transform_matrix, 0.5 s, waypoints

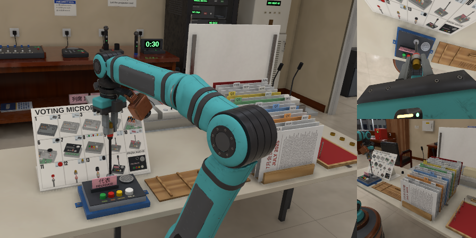R 341 193 247, 1 0 -100, 73 -68 1, 24. Base. Camera -781 103 737, 92 -12 -37, -10 -99 7
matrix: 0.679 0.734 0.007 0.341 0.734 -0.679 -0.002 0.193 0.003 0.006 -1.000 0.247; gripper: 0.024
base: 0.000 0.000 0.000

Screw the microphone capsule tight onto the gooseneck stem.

matrix: 0.648 0.761 0.005 0.340 0.761 -0.648 -0.002 0.192 0.002 0.005 -1.000 0.246; gripper: 0.039
